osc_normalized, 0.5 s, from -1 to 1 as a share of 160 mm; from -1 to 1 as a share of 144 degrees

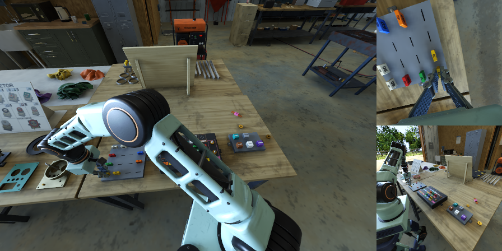R 68 605 44, 0 0 -100, -92 -40 0, 8. Base. Camera -7 159 657, 61 20 -77, 31 -95 0

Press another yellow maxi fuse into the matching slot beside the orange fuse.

[0.034, -0.041, 0.166, 0.000, 0.000, 0.000, 1.00, 0.000, 0.000, 0.000]
